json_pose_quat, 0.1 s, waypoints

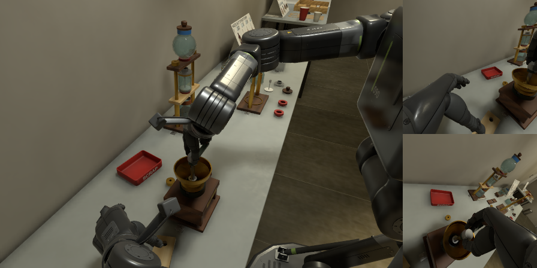R 458 50 209, 1 0 -100, 46 -89 0, 21, tips 14 27 124, 23 64 125, 6 64 126, -10 42 56, -22 42 51. L 518 254 162, -5 -56 -83, -92 34 -17, 96, tips 15 12 123, 21 -106 124, 4 -106 125, -13 -107 122, -28 -104 102. Base. Camera 311 547 650, 20 -79 -58, -96 -26 2
{"right": {"position": [0.458, 0.050, 0.209], "rotation": [0.001, 0.972, 0.237, 0.003], "gripper": 0.021, "thumb": [0.014, 0.027, 0.124], "index": [0.023, 0.064, 0.125], "middle": [0.006, 0.064, 0.126], "ring": [-0.010, 0.042, 0.056], "little": [-0.022, 0.042, 0.051]}, "left": {"position": [0.518, 0.254, 0.162], "rotation": [0.185, 0.525, -0.798, 0.230], "gripper": 0.096, "thumb": [0.015, 0.012, 0.123], "index": [0.021, -0.106, 0.124], "middle": [0.004, -0.106, 0.125], "ring": [-0.013, -0.107, 0.122], "little": [-0.028, -0.104, 0.102]}, "base": [0.000, 0.000, 0.000]}

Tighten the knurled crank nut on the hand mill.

{"right": {"position": [0.457, 0.049, 0.208], "rotation": [-0.001, 0.978, 0.207, -0.002], "gripper": 0.022, "thumb": [0.015, 0.026, 0.124], "middle": [0.007, 0.065, 0.126], "little": [-0.021, 0.042, 0.052]}, "left": {"position": [0.518, 0.253, 0.162], "rotation": [0.184, 0.526, -0.797, 0.231]}}
